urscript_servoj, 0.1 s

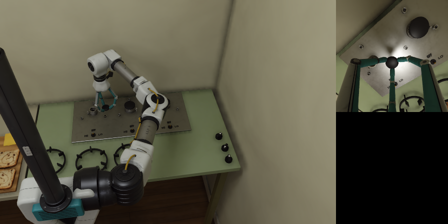R joints 86 25 -75 62 -101 97 11, 666 -110 75, 0 0 -100, -91 -40 0, 32, tips 0 -22 196, 19 13 197, -18 12 198. Torso joints 338. Base. Camera -444 -243 1227, 66 -12 -74, -15 -99 3
servoj([1.4943, 0.4395, -1.3117, 1.0783, -1.7702, 1.7005, 0.1950])
rq_move(209)
set_thumb([0.000, -0.022, 0.196])
set_index([0.019, 0.013, 0.197])
set_middle([-0.018, 0.012, 0.198])
set_torso([0.338])
set_base([0.000, 0.000, 0.0000])

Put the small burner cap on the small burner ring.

servoj([1.5117, 0.2665, -1.3257, 0.8763, -1.7952, 1.6648, 0.1214])
rq_move(188)
set_thumb([0.000, 0.016, 0.181])
set_index([-0.030, -0.019, 0.168])
set_middle([0.031, -0.019, 0.168])
set_base([0.000, 0.000, 0.0001])
